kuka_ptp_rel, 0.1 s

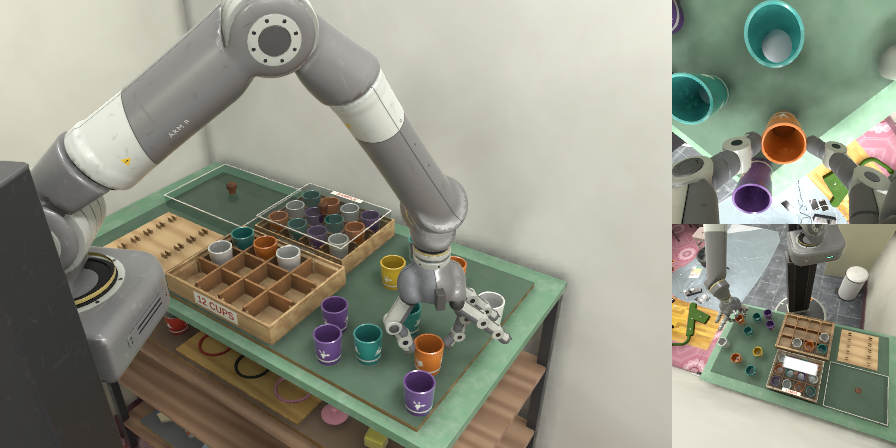R joints 75 47 15 103 -31 37 15, 305 -483 78, 0 -1 -100, 34 -94 1, 48, tips 0 -37 176, 30 126 155, 0 34 178, -30 126 155. Torso joints 848. Base. Camera -530 -535 835, 83 21 -52, 22 -98 -5

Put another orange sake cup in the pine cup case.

GRIP(32.9)
